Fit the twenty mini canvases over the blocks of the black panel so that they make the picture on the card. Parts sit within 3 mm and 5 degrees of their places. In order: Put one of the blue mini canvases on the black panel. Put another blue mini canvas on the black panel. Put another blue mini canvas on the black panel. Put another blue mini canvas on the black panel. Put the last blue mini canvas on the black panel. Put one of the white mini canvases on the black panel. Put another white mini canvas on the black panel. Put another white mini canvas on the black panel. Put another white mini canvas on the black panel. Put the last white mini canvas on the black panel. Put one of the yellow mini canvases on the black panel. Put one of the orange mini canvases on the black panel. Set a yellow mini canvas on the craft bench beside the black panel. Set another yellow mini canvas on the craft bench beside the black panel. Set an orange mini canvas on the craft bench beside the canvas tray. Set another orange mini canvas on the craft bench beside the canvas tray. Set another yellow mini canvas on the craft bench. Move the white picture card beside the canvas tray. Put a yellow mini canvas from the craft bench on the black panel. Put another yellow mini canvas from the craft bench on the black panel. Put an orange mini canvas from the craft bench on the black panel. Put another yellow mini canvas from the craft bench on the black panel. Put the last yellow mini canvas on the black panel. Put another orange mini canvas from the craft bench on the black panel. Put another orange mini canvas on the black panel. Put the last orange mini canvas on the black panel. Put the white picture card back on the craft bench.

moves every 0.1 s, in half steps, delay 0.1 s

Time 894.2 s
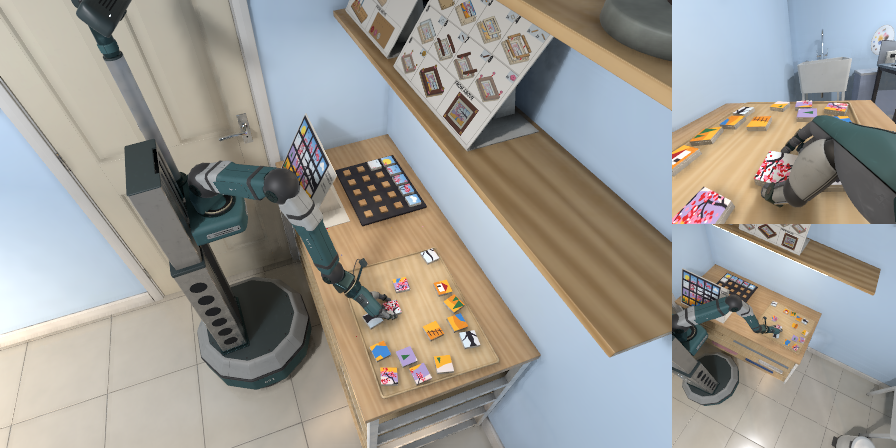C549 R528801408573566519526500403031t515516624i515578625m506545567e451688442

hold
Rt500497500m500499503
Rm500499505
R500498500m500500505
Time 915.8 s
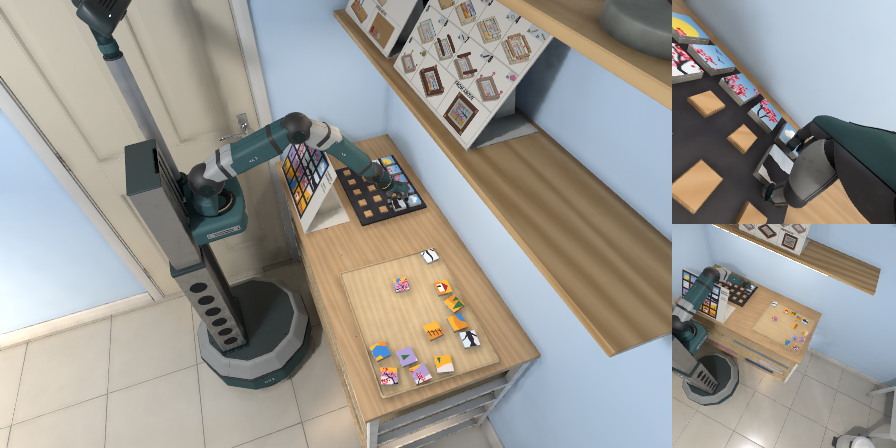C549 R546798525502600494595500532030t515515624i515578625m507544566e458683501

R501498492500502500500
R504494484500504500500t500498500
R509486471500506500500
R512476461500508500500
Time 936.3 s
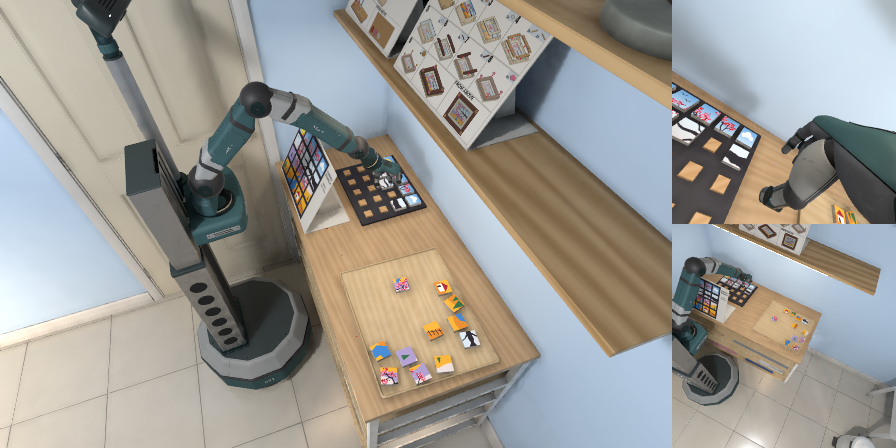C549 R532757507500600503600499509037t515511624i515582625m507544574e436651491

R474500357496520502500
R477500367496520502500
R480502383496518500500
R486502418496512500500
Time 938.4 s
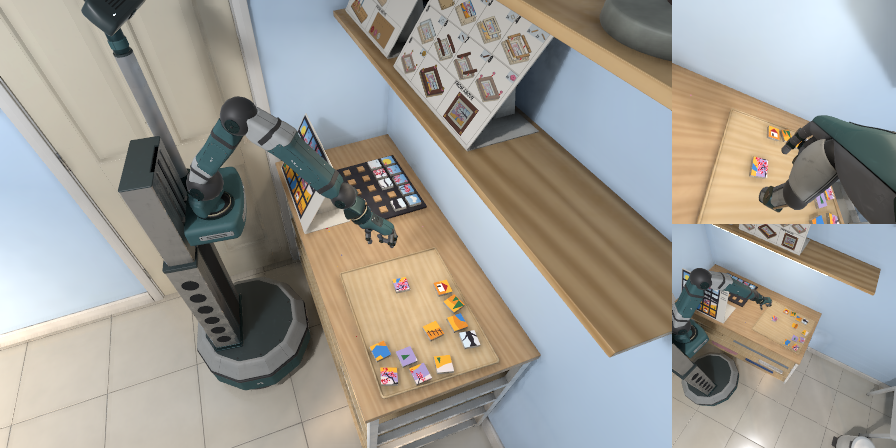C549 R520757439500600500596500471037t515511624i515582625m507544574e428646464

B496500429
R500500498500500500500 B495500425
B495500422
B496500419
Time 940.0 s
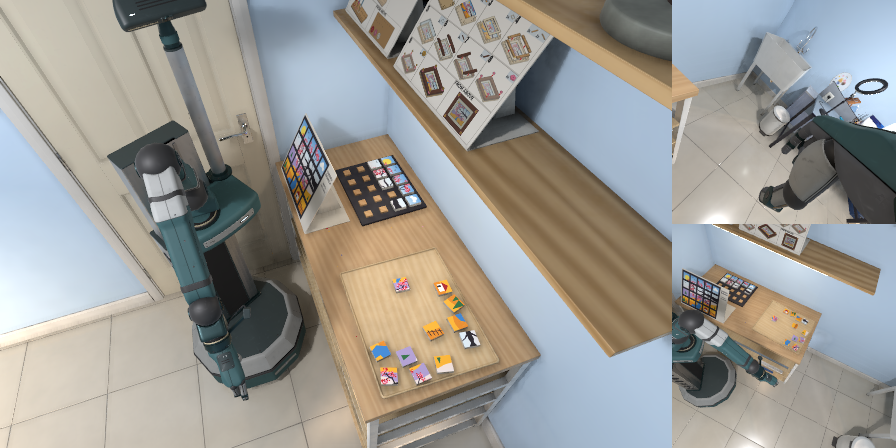C549 R419757331500600500532500405037t515511624i515582625m507544574e385647421

B496500424
R500500500 B496500428
B496500433
B496500438
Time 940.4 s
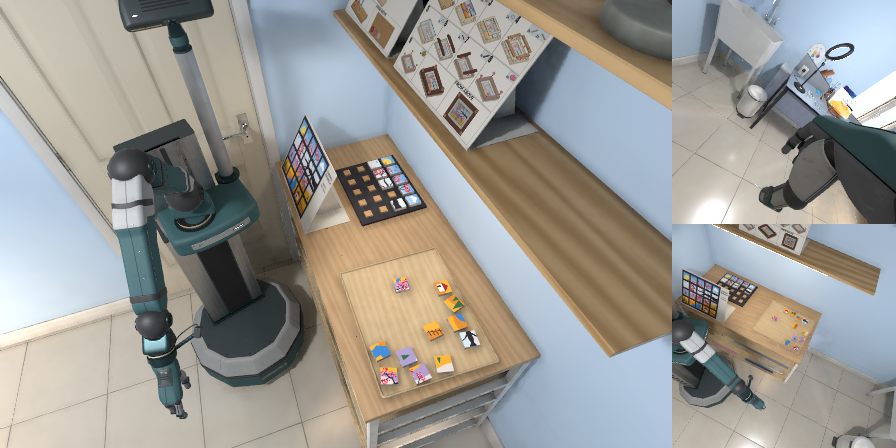C549 R385757323500600500511500401037t515511624i515582625m507544574e371647418

R502500501 B497500443
B497500449
B497500456
B498500462
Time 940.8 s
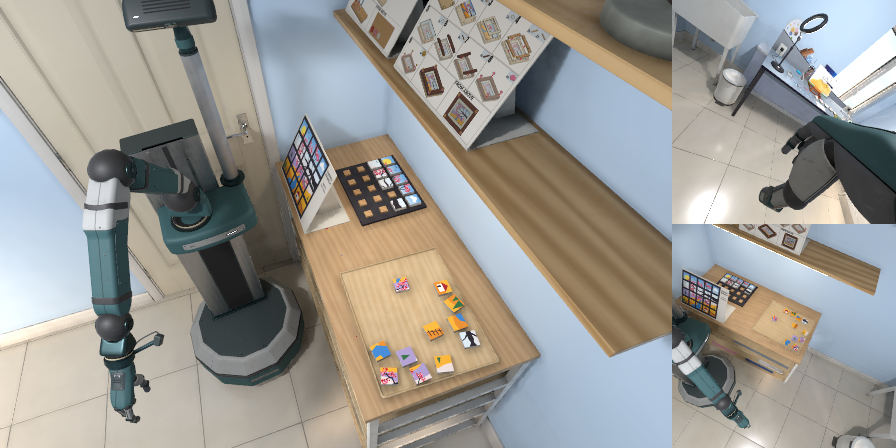C549 R358757322500600500494500400037t515511624i515582625m507544574e360647418

B498500468
B499500475
R502500500 B499500482
B499500489
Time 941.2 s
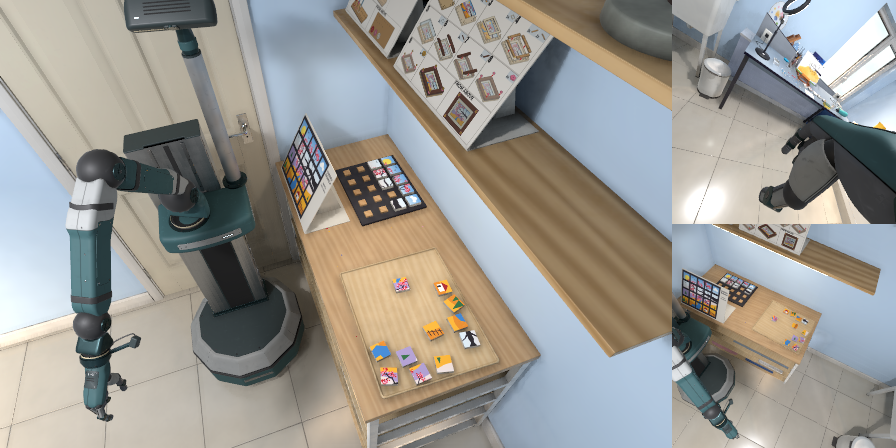C549 R343757323500600500485500401037t515511624i515582625m507544574e354647418

B500500496
B507500500
B520500501
B533500501
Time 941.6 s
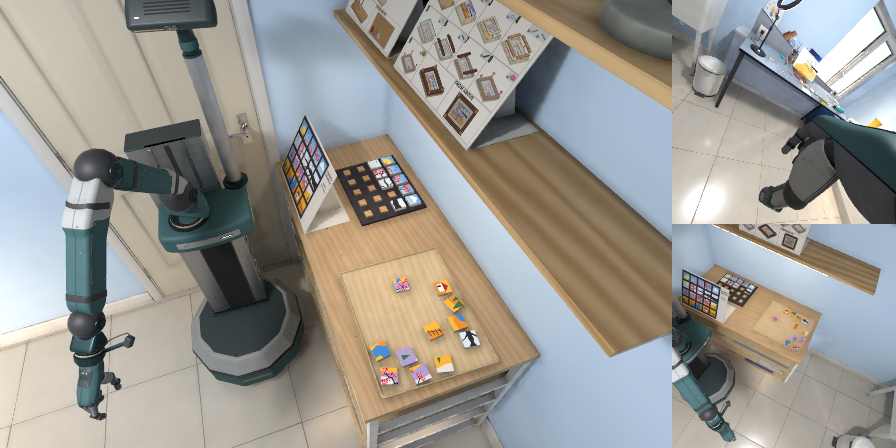C549 R340756323500600499483499402037t515511624i515582625m507544574e353646418

R502504494502500500500 B545500502
B555500502
B562500502
B566500501
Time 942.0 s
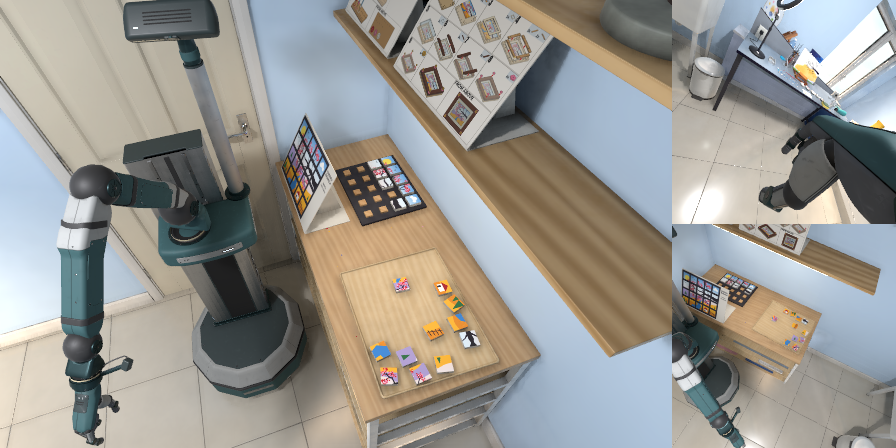C549 R344757307500600500482500402037t515511624i515582625m507544574e357647401

B567500501
B566500500
B561500500
B553500500
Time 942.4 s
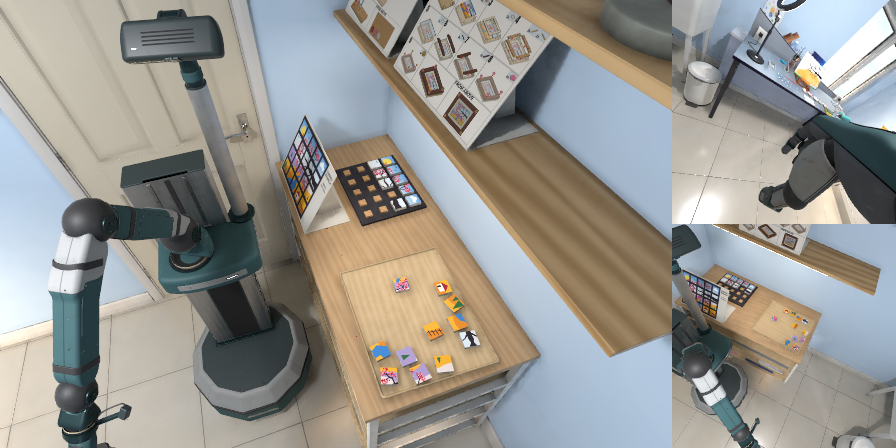C549 R352757280500600500483500402037t515511624i515582625m507544574e365647375

B543500500
B532500500
B519500500
B507500501
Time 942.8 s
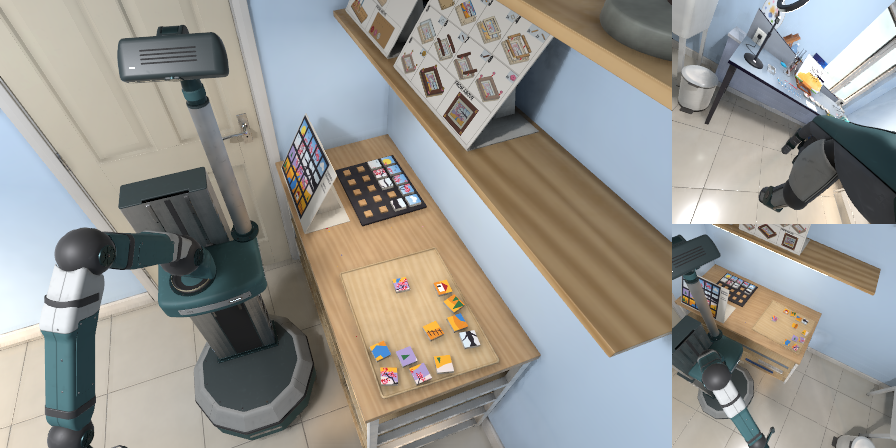C549 R357757262500600500483500402037t515511624i515582625m507544574e370647357

B500500504
B499500509
B501500517
B502500525
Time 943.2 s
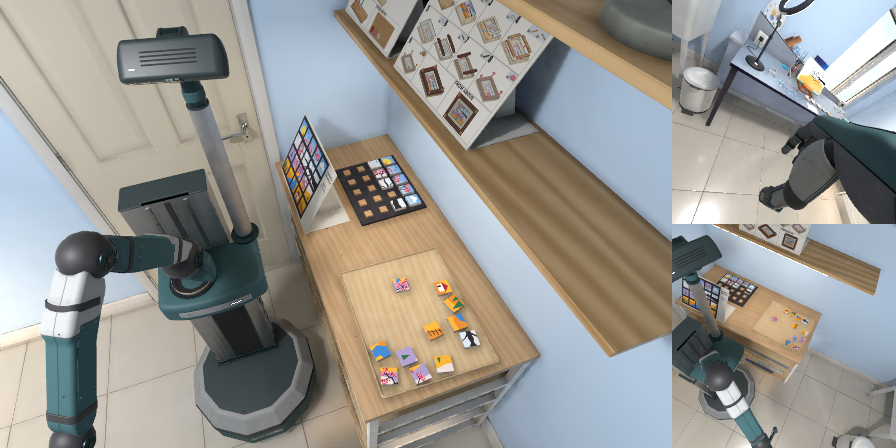C549 R360757261500600500484500401037t515511624i515582625m507544574e372647356

R502500500 B502500533
B503500539
B503500545
B504500552
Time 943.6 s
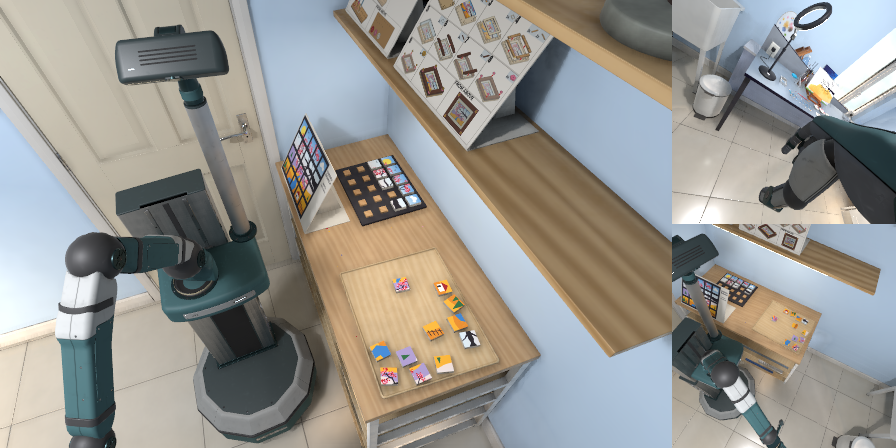C549 R375757259500600500493500400037t515511624i515582625m507544574e378647355

R502500500 B504501558
B505501563
B505501567
B505501571
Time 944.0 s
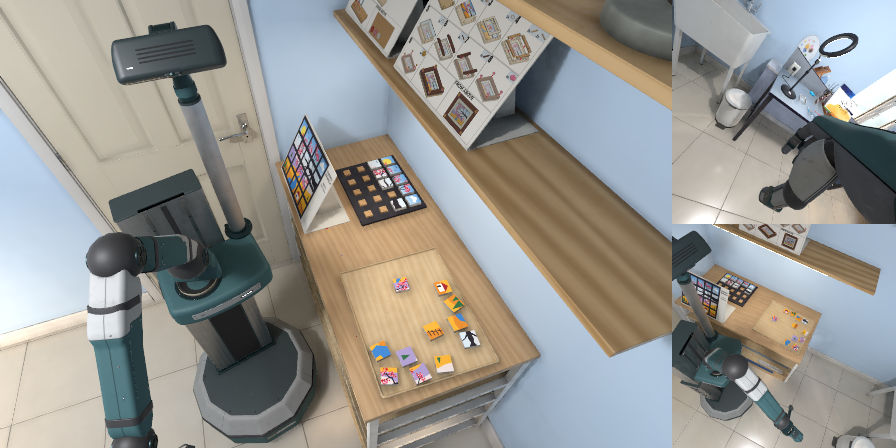C549 R401757260500600500509500400037t515511624i515582625m507544574e389647354

B505501576
B506501579
R502500501 B506501582
B506501585
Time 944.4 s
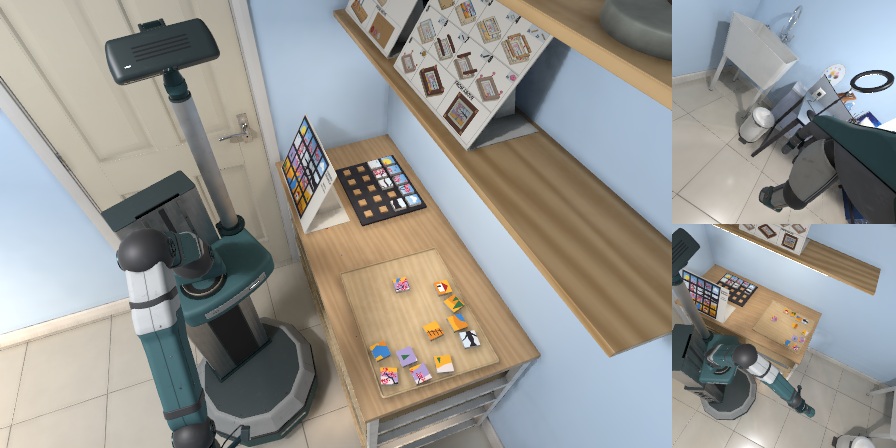C549 R435757267500600500530500405037t515511624i515582625m507544574e403647357

B506501587
B507501589
B507501589
B506501589
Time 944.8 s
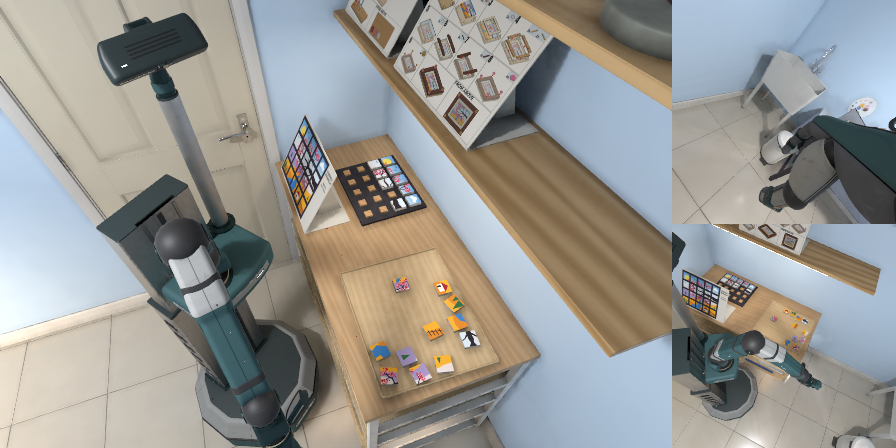C549 R472757284500600500552500415037t515511624i515582625m507544574e419647363

B506501589
B506501589
B506501588
B506501586
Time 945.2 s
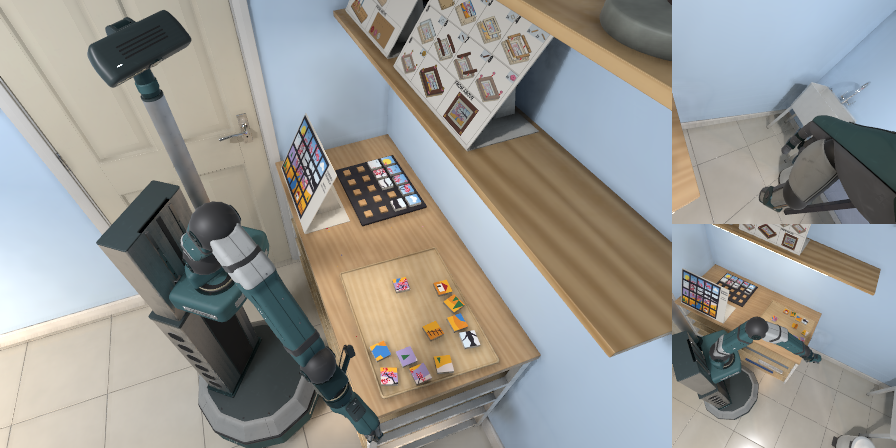C549 R504757310500600500572500431037t515511624i515582625m507544574e432647373

B506501584
B506501581
B505501577
B505501573
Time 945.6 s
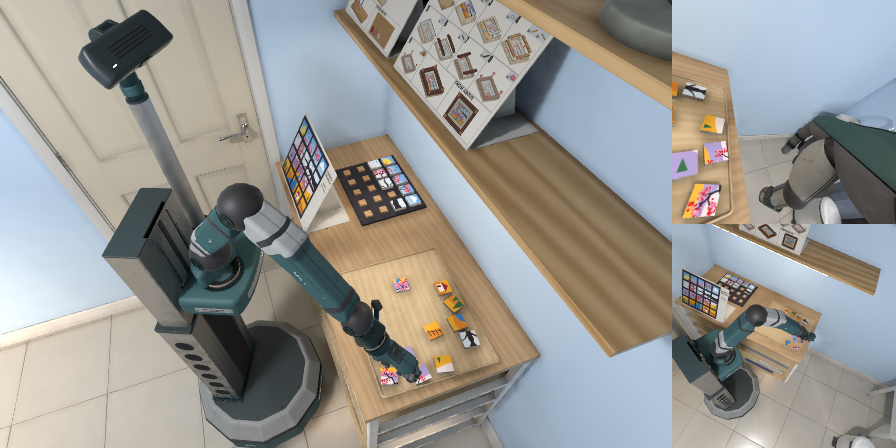C549 R528757342500600500587500451037t515511624i515582625m507544574e443647386

R500498500 B504501569
B504501565
B504501559
R500500500 B504501554
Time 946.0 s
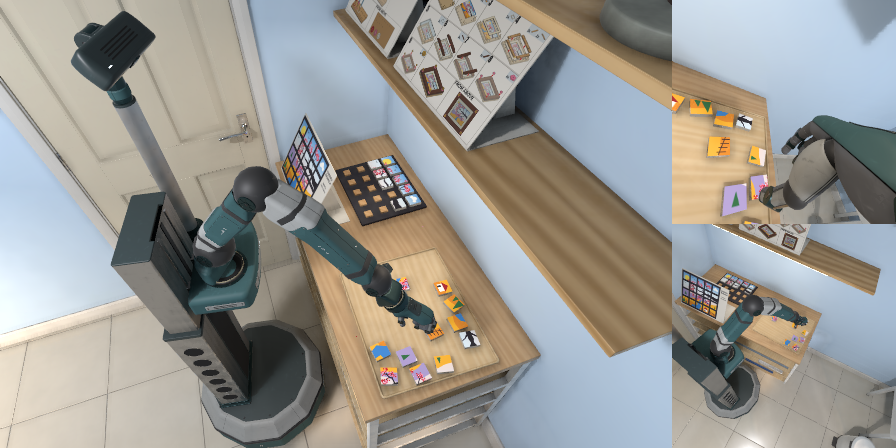C549 R541757372500600500595500469037t515511624i515582625m507544574e449647398

B503501548
B503501542
B502501536
R500500500 B502501529
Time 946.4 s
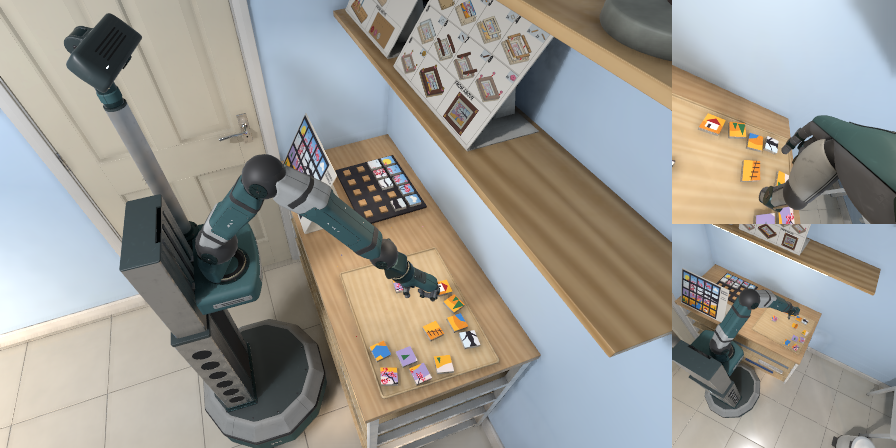C549 R546757394500600500598500483037t515511624i515582625m507544574e451647407

R500500498 B501501522
B501501515
R500500498 B500501508
hold
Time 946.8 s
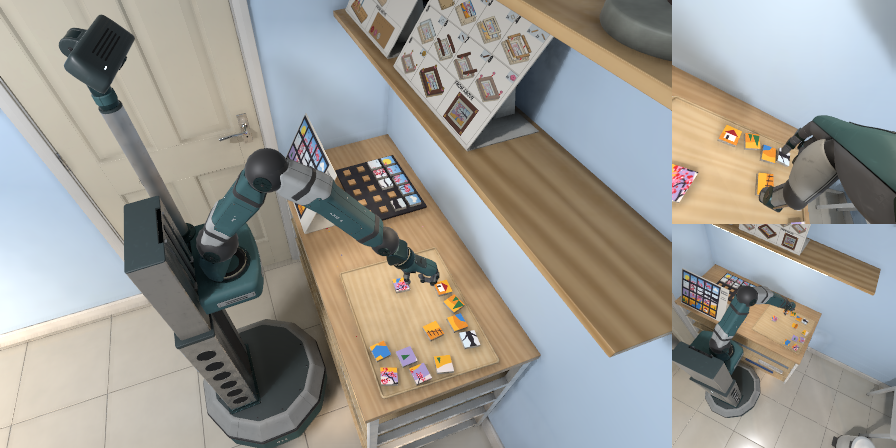C549 R548757405500600500599500489037t515511624i515582625m507544574e452647412

hold
hold
R513512493498498500500 B500500500
R528526483494494501500
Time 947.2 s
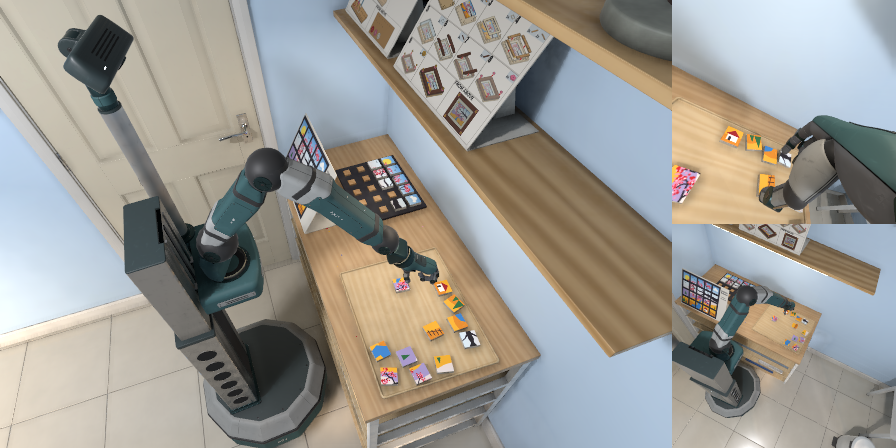C549 R548757406500600500599500490037t515511624i515582625m507544574e452647412

R552552465490490501500
R573570453484486500500
R586584444482484500500
R590588440480482498500
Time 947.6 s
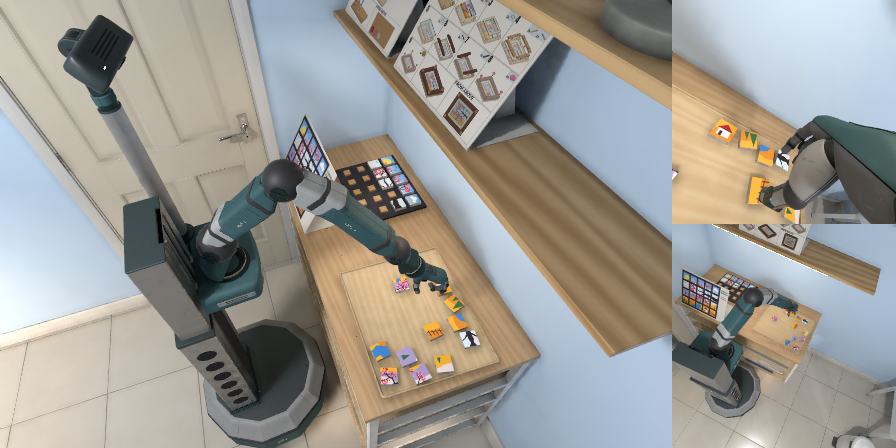C549 R557766399499600493600501496037t515511624i515582625m507544574e463655409

R588590440480482498500
R588588442480482496500
R581582445482484496500
R571570452484486495500
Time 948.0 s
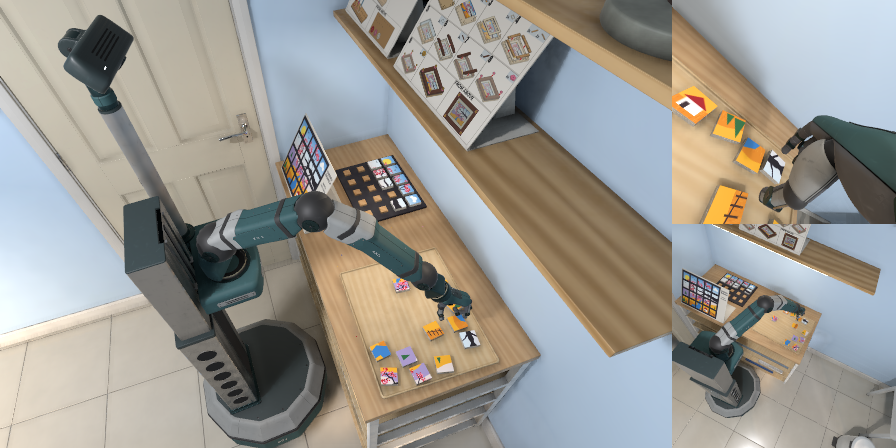C549 R576784387501598480600501509037t515511624i515582625m507544574e478678404

R547548466488490495500
R526526480
R509508493496498498500
R502502498
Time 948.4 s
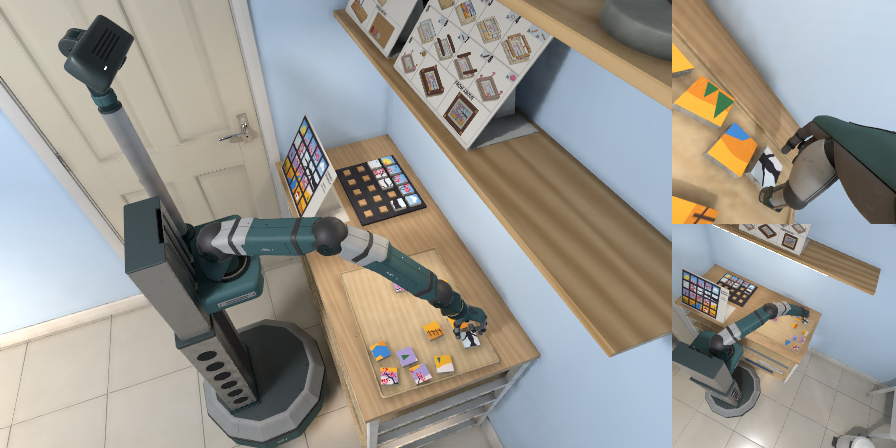C549 R586795380504596472599501515037t515511624i515582625m507544574e484694401

hold
hold
R500510500
R502522500
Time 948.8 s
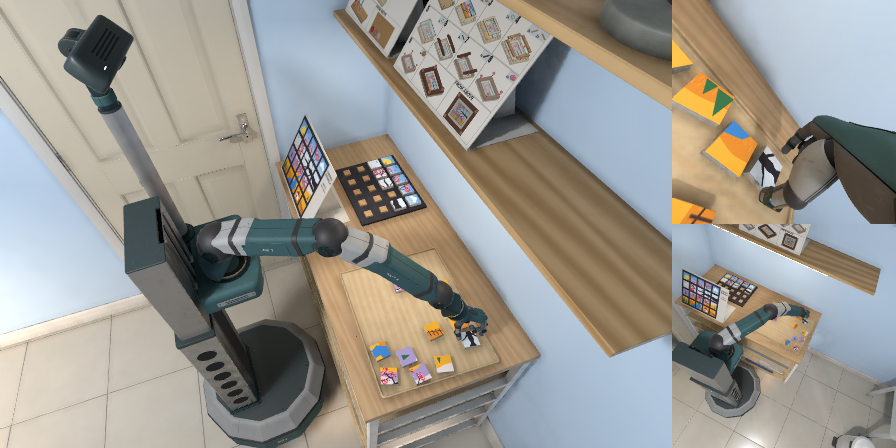C549 R587795379505596472599500516037t515511624i515582625m507544574e484695401

R502530500
R502528500
R500516500
hold
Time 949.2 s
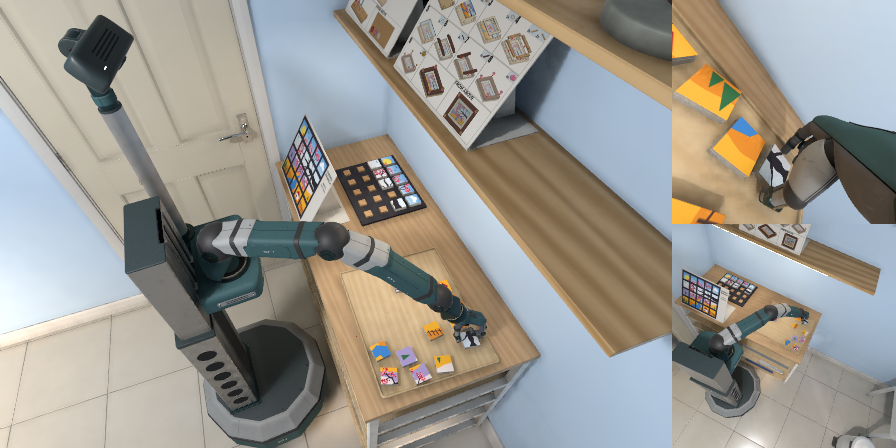C549 R587800379504596472599500516037t515511624i515582625m507544574e485699401

R500500500
hold
Rt500505500i500495500
hold
Ri500495500
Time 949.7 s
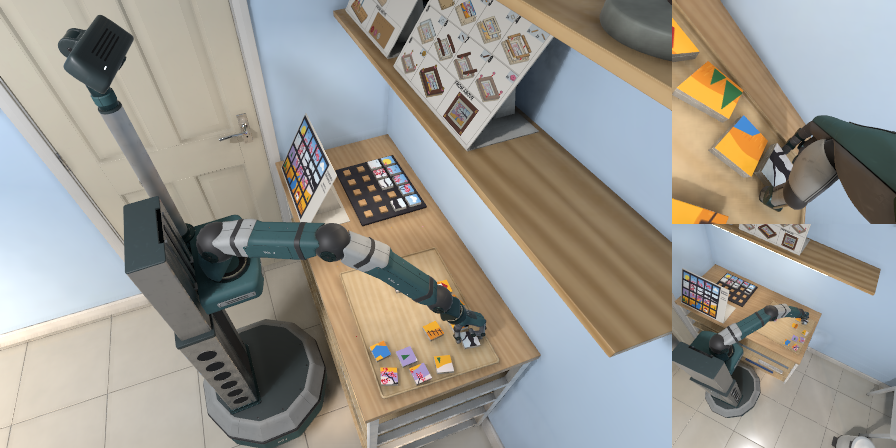C549 R587801379505596472599500516034t515513624i515580625m507544574e485700400

Rt500504500i500495500
Rt499500500i500499500
Rt500504500i500495500m500500498
R500496500m500500497
R500480500t500506500
R500462500t500507499i500495499m500500497
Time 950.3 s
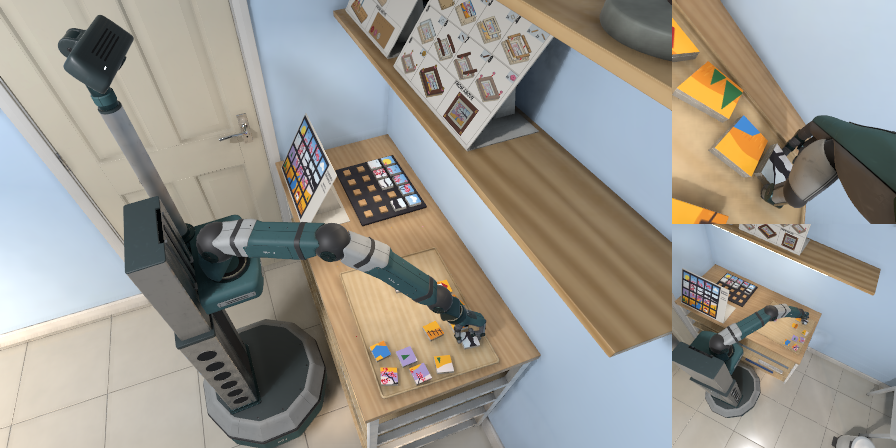C549 R587801379505596472599500516030t515515624i515577625m507544573e485699400

R498448504502502500500i500494499m500500497
R493448511508508505500m500500497
R481458528523522512500m500500497
R467472549535538517500
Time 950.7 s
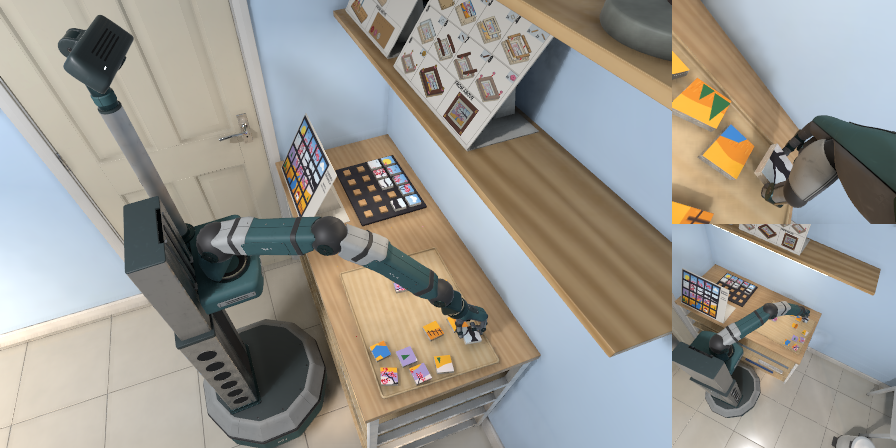C549 R586792380503596474599500514029t515516624i515577625m507544569e483692401

R455480568544552524500
R449480578548562529500
R444482583545568532500
R442484585539572536500
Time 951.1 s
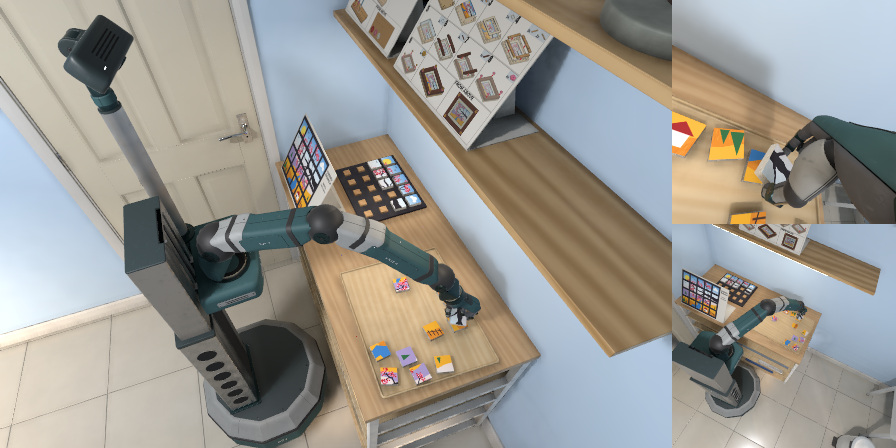C549 R577787394484599504597516482029t515516624i514577625m507544567e482685405

R442488587533572537500
R442490587526574539500
R439494589519574538500
R437496591512572539500
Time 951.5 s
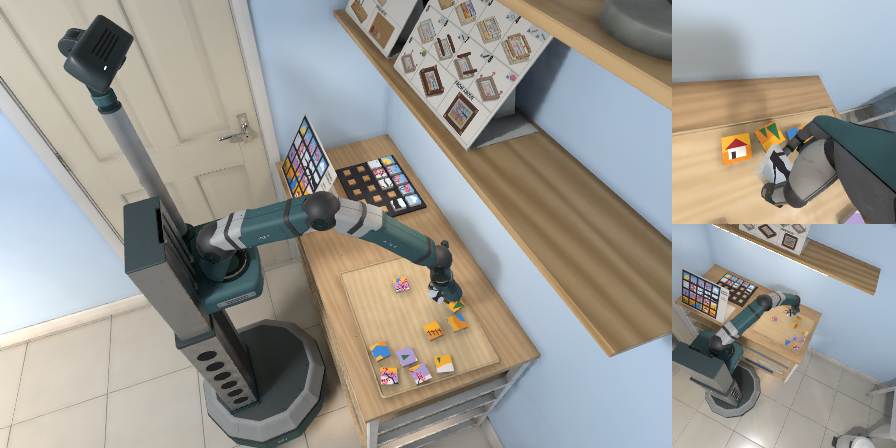C549 R565784412473588539570546445029t515516624i514577625m507544567e480680411

R437500593504570541500
R437502593498570540500
R437506593490568539500
R437508595482566539500
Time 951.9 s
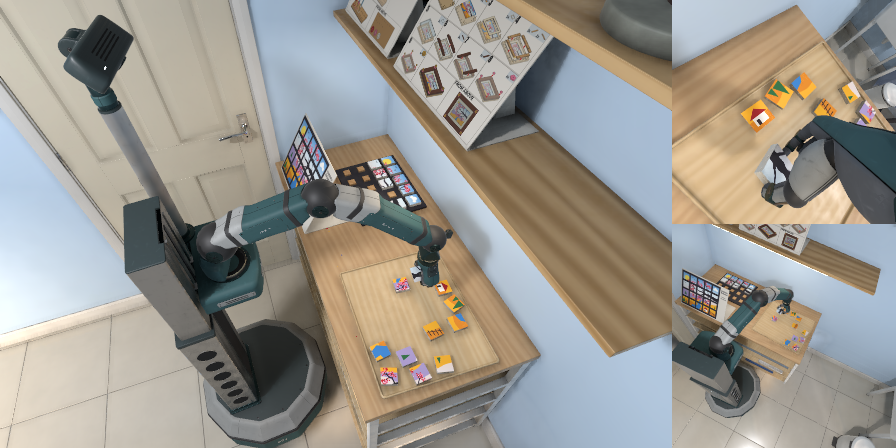C549 R552783432475578557521562424029t515516624i514577625m507544567e479678420

R437512596476562538500
R437514596468560537500
R438516599461556532500
R438518599455552530500
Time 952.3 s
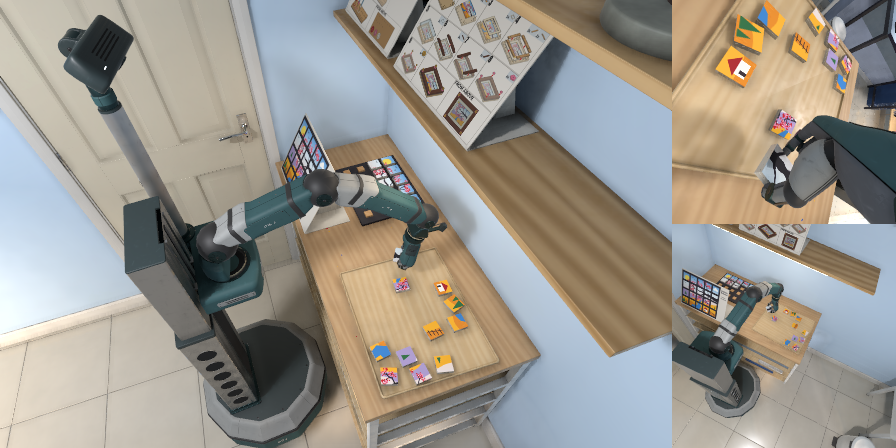C549 R539785451481582554470547417029t515516624i514577625m507544567e479681432

R441522597451546526500
R446530587450538519500
R460550565461526512500
R474566540473516508500
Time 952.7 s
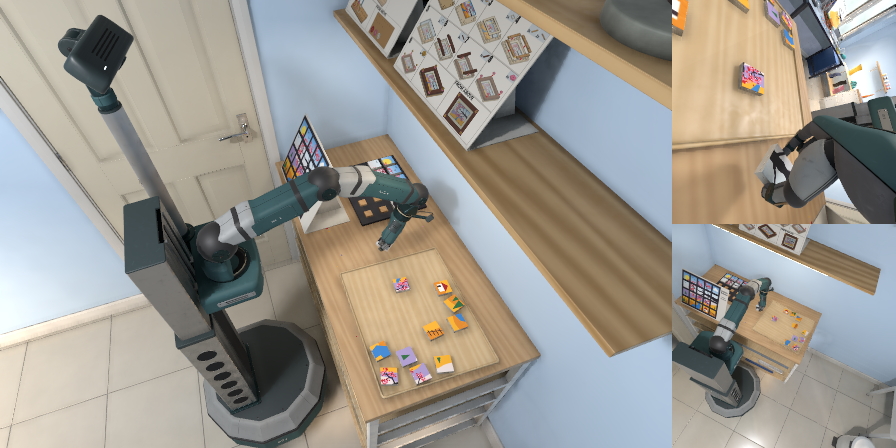C549 R527790470480593530437512423029t515516624i514577625m507544567e479694449

R491560515487508505500
R498544502
R500522498
hold
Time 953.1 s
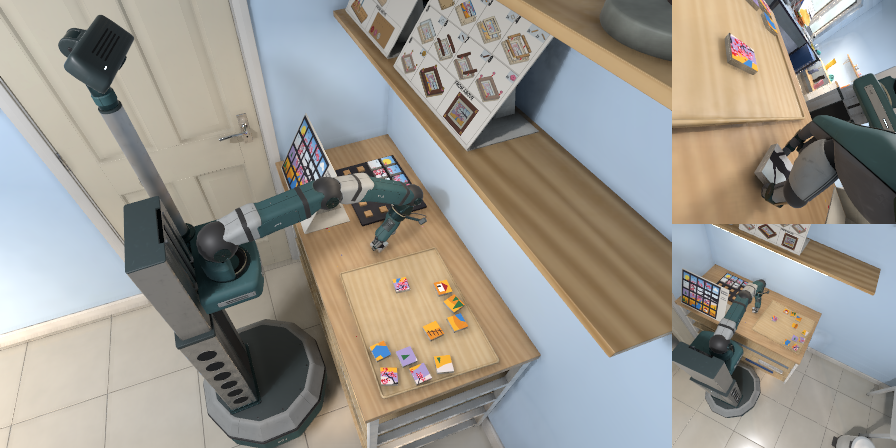C549 R523801475479596520431499428029t515516624i514577625m507544567e480710454

hold
Rt500504500i501495500m500500499
Rt500501500i500498500
Rt500499500i500501500m500500501
Rt500497500i500503500m500500501
Rt500495500i500505500
Rt500496500
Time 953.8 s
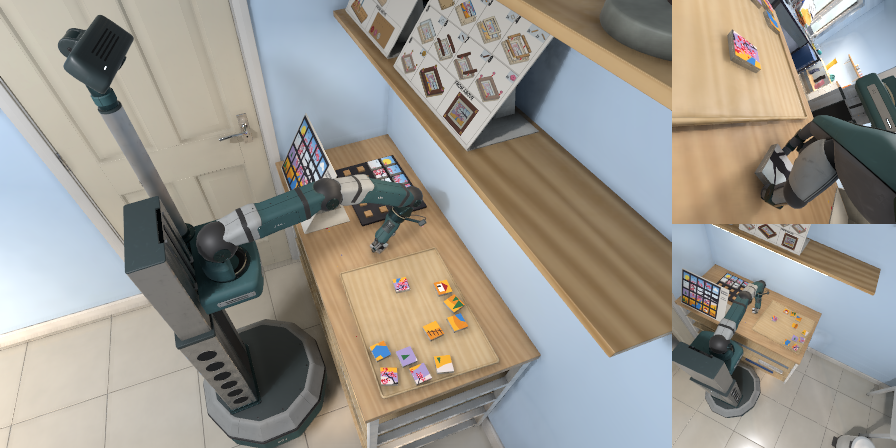C549 R523802475479596520431500427033t515514624i514579625m507544568e480710454

Ri500503500m500500502
Rm500500504
R500498500m500500505
R500488500m500500504
R500478500m500500503
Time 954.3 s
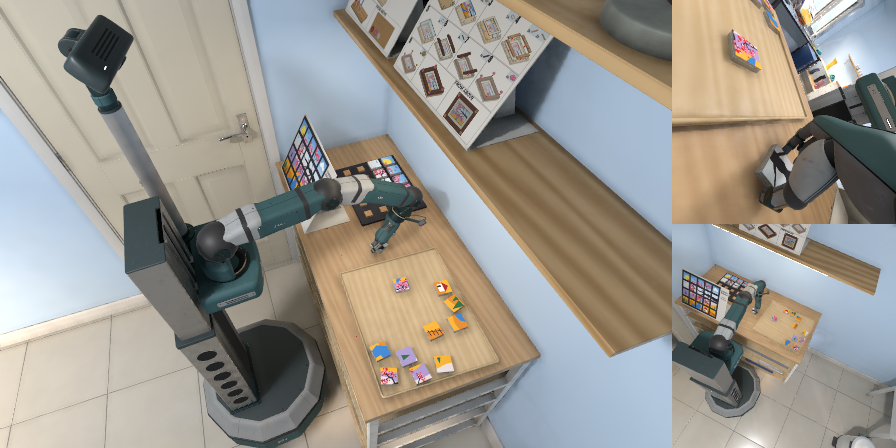C549 R523802475479596520431500427038t515510624i514582625m507544571e480710454

R500470500504496498500
R500468498512490497500
R500472496527474494500
R501480494539458492500
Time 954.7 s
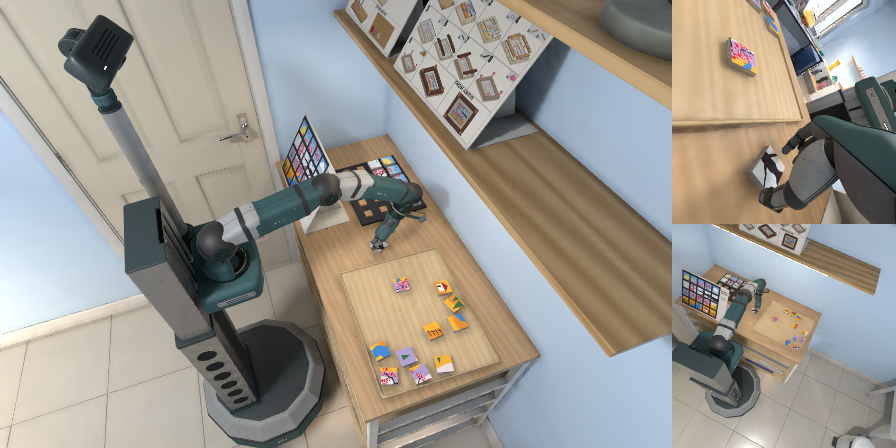C549 R523797475479595523434503425038t515510624i514582625m507544574e479703453

R501484494547446486500
R503482494550438483500
R502482496548432480500
R502484498542428478500
